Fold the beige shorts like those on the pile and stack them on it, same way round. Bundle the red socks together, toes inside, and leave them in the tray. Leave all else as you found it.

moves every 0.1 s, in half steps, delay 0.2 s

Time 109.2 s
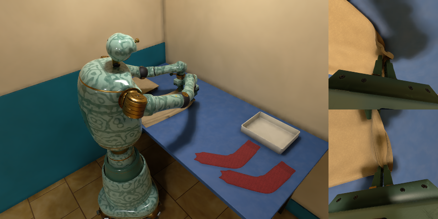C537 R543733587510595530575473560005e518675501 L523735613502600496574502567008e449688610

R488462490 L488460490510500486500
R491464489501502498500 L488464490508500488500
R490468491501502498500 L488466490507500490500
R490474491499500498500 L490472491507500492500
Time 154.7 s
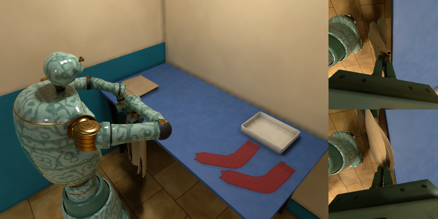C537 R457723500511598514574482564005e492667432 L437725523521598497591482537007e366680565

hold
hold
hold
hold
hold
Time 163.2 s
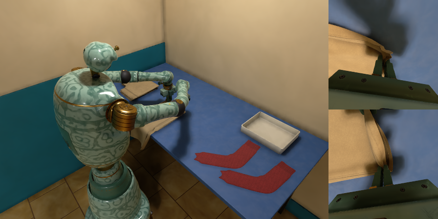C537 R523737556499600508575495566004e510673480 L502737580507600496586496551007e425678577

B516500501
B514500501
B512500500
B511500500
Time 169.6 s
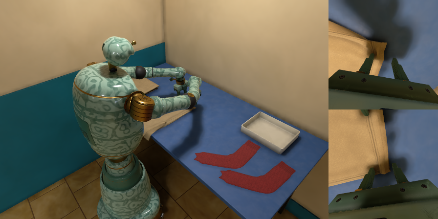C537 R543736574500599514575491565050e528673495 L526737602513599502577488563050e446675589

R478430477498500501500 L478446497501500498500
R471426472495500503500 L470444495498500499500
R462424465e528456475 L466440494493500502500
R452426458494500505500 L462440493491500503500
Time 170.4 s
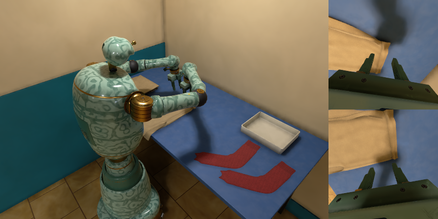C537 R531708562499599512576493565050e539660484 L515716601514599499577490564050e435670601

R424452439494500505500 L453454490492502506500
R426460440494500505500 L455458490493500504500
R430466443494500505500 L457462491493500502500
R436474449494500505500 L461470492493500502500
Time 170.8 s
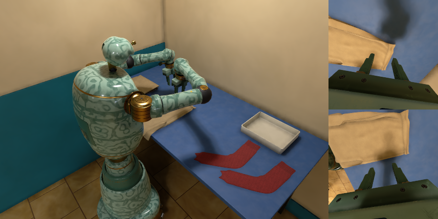C537 R514696549496599509575497566050e543649477 L504704599511599494577496564050e426663609

R446480456 L469476493495500503500
R466490473 L482486497
L492494498
L498498499498500501500
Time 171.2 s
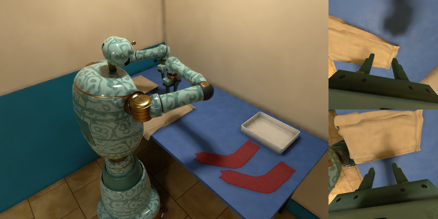C537 R502691539495600507576499566050e544643475 L497698598510599490577498564050e421660611

hold
hold
R499498498
hold
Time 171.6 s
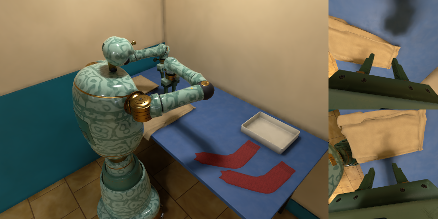C537 R501691539494600507576500566050e544643475 L496698598509599489577500564050e421660611

R502500499 L494502492500500500540
R507500498 L486508479500502500540
R510502495 L477516466500502500539
R513502491 L471522458
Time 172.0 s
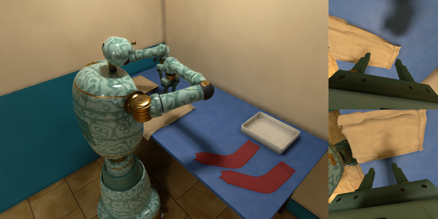C537 R502691539494600507575500566050e544643475 L496698596509599489577500564086e420660611

R516504490 L466526454
R519504491 L465530452
R519504491 L461534448
R522504490 L459538448500502500500
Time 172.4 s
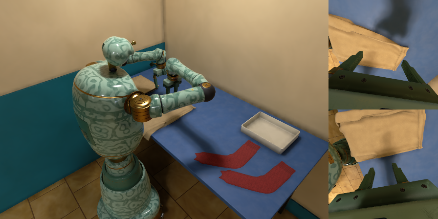C537 R506692537494600507575500566050e545645471 L488704586509599490578499563110e415663613

R522504488 L458544447
R524504489 L457548449
R524504491 L459550450500502500500e481538494
R524504491 L460552452e481542492
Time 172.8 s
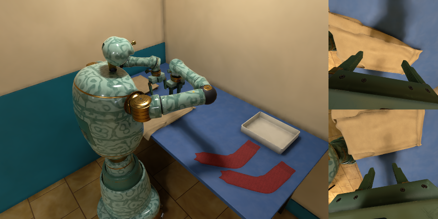C537 R510693535494600507575500566050e546646468 L481712577510599490578499562110e411667613

R524504491 L462554455
R522504488 L462554459
R522506490 L464552462500502500500
R520506489 L466552467
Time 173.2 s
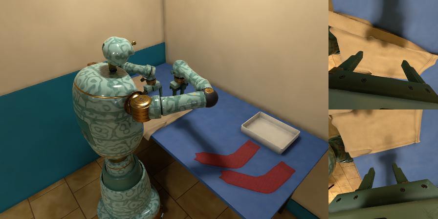C537 R515694533494600507575500566050e547647464 L473723567510599490579499562110e407675612

R519504491 L471552472
R517502493 L473552479
R517502493 L476546482
R514502494 L479540485
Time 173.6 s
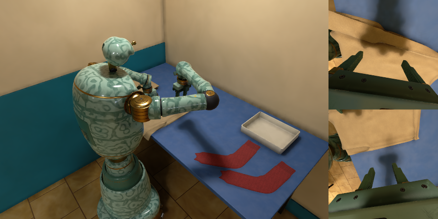C537 R519695531494600507575500566050e548648461 L466734561509599490579499561110e403683609

R510502495 L485528489
L492514493
hold
L500498500
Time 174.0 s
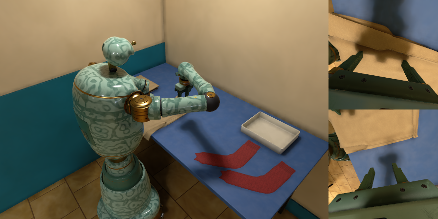C537 R522695530494600507575500566050e548649458 L462742558510599489579499561110e399688607

hold
hold
L490500512
L480500525
L474500532
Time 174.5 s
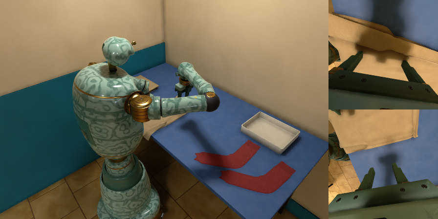C537 R522695530494600507575500566050e548649458 L462742558510599489579499561110e399688607

L472500531499498502500
L472500529
L474498530
L474498530
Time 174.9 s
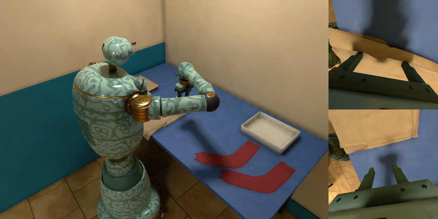C537 R522695530494600507575500566050e548649458 L457742565509599489579499562110e391686609

L474500532502500501500
L474500530
L474498530
L476496530
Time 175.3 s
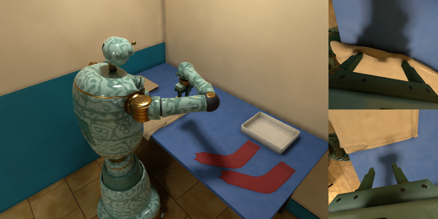C537 R522695530494600507575500566050e548649458 L451742572509599490579499562110e382681610

L475498532
L474498532
L474496532
L474494532
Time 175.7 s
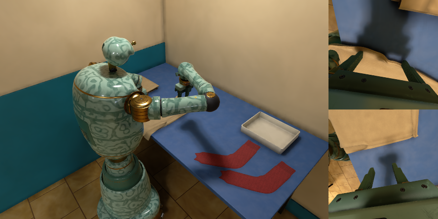C537 R522695530494600507575500566050e548649458 L446742579509599490579499562110e374677611

L473496534
L473494534
L474492532
L479490527
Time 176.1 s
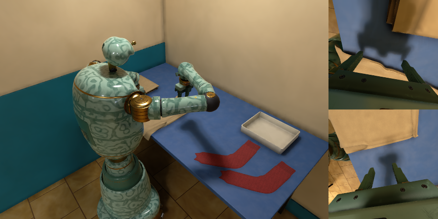C537 R522695530494600507575500566050e548649458 L441741585509599490579499562110e369674610

L485486521
L490478518
L493468515
L494460513
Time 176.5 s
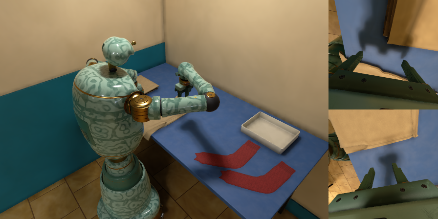C537 R522695530494600507575500566050e548649458 L437738591509599490579499562110e363668610

L496456511
L500456508
L503460505
L505462504
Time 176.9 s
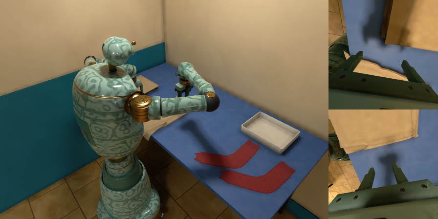C537 R522695530494600507575500566050e548649458 L437730593509599490579499562110e361665610

L507464504501498502500
L508464502
L510464501501498502500
L511464497501498502500
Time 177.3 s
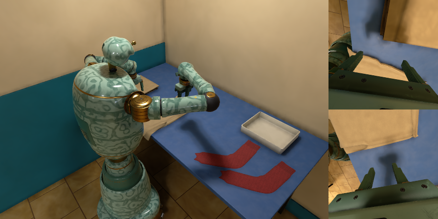C537 R522695530494600507575500566050e548649458 L438722594508599491578499562110e361663611

L513466498
L516466496501498502500
L516466495
L519466493502500501500
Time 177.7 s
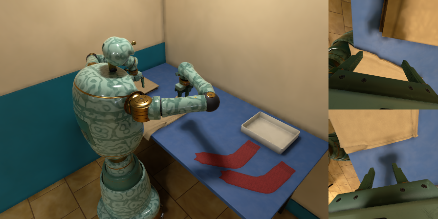C537 R522695530494600507575500566050e548649458 L441714594506599492577500564110e366661613

L519468491502500501500
L522468490501498502500
L524468489501498502500
L527466487501498502500
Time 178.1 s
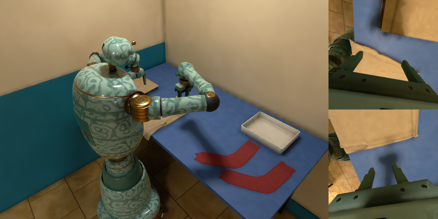C537 R522695530494600507575500566050e548649458 L444708593506600494577500564110e370660614

L527468485501498502500
L528468483504498501500
L531470482
L533470481502500501500
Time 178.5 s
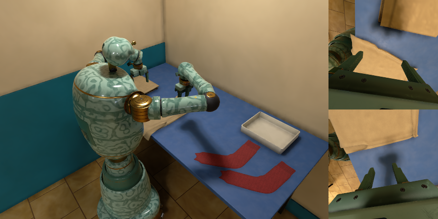C537 R522695530494600507575500566050e548649458 L451701590504600495576500565110e381658617

L533472481501498502500
L521480486
L508492494
hold
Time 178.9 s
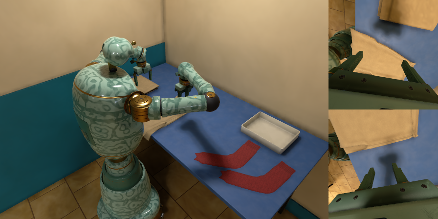C537 R522695530494600507575500566050e548649458 L457695586503600497575500566110e390654618

hold
R488510513498500499540
R475522526498500499540
R466532536497498497540e489524549
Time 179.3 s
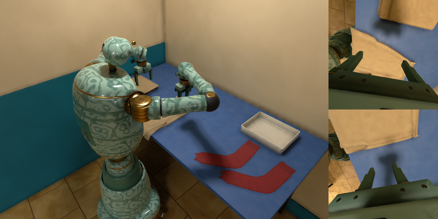C537 R522695530494600507576500566050e548649458 L457695586503600497575500566110e391654618

R463538539497500497522
R460546542497500497500
R460554542499500498500
R462560543497500495500
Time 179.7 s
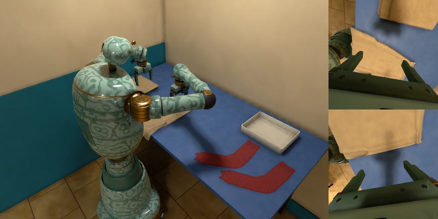C537 R514704539496600503575501566110e545654471 L457695586503600497575500566110e390654618

R462564541
R466566536497500497500
R470568529497500497500
R476570524
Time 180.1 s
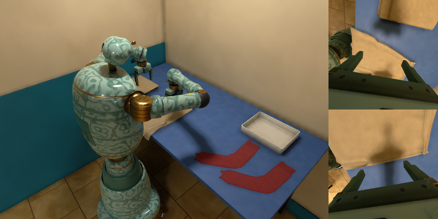C537 R507716547498600501575501566110e541660480 L457695586503600497575500566110e390654618

R479570521501498498500
R484568518
R488562513
R491556510
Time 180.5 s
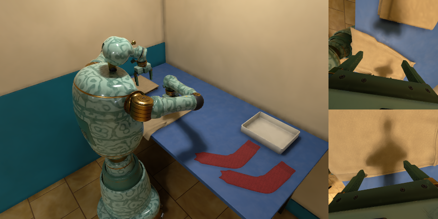C537 R502730552499600499575501566110e535669487 L457695586503600497575500566110e390654618

R492546506
R496528501
hold
hold
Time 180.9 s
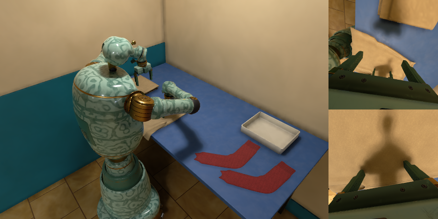C537 R500742554500600499575501566110e531677489 L457695586503600497575500566110e390654618

R500498500
hold
R500500500
R500502500
hold
R498502499
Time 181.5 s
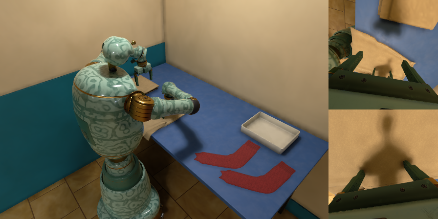C537 R501742554500600500575500566110e531677489 L457695586503600497575500566110e390654618

hold
R501502498
R501502498
R500504500
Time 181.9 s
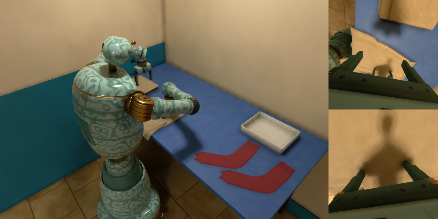C537 R501743554500600500575500566110e531678489 L457695586503600497575500566110e390654618

hold
R498502499
hold
hold
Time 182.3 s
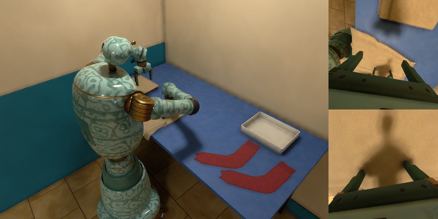C537 R501743554500600500575500566110e530678489 L457695586503600497575500566110e390654618

hold
R501502498
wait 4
R504502495
R504500493
R507500492
R507502492
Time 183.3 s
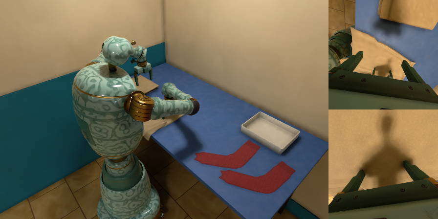C537 R501743554500600500575500566110e531678488 L457695586503600497575500566110e390654618

R507502490
R507500490
R510502488
R510502488
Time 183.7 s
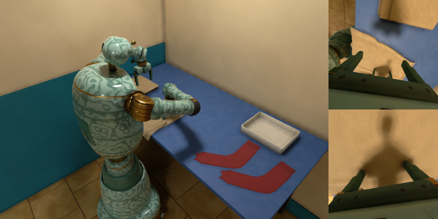C537 R502743552500600500575500566110e532678487 L457695586503600497575500566110e390654618

R507500490
R507500490
R509502490
R509502492
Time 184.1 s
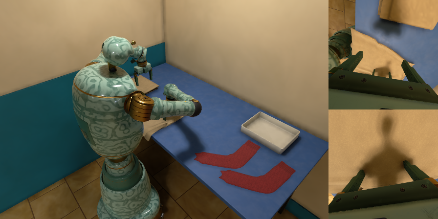C537 R504743550500600500575500566110e533678485 L457695586503600497575500566110e390654618

R507500492
R504500493
R504502493
hold
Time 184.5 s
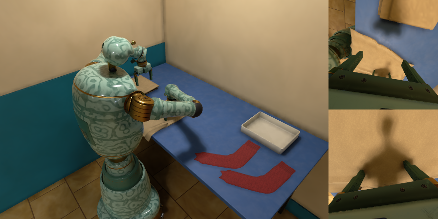C537 R505743549500600500575500566110e534678483 L457695586503600497575500566110e390654618

hold
R501500498
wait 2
R499484498
R495470496498502499500
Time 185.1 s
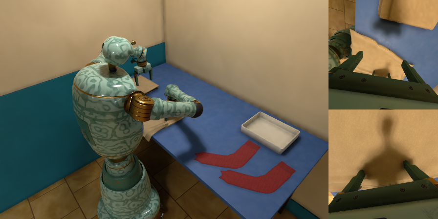C537 R506743548500600500575500566110e534678483 L457695586503600497575500566110e390654618

R489466495
R480472492500502500500
R471480487
R460490481
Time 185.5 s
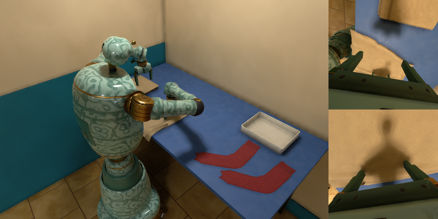C537 R503737547500600500576500565110e536674483 L457695586503600497575500566110e390654618

R447494475
R438496471
R432496469
R432496469
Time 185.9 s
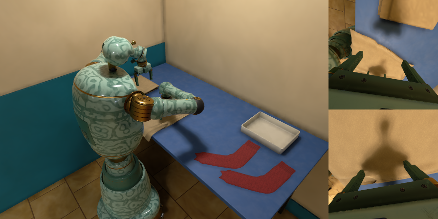C537 R495736543500600500576500565110e536673484 L457695586503600497575500566110e390654618

R438498471
R447500475
R460510481
R469520484
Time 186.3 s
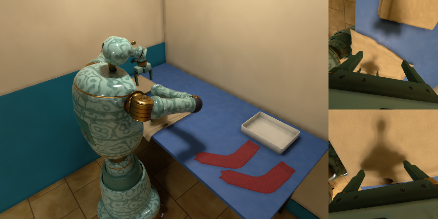C537 R482736537500600500576500565110e534673487 L457695586503600497575500566110e390654618

R476530489e487530500
R483530493e488532498
R491520495
R497508497
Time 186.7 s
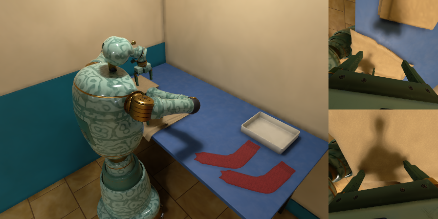C537 R475741534500600500576500565110e531676489 L457695586503600497575500566110e390654618

hold
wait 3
R500502500
hold
hold
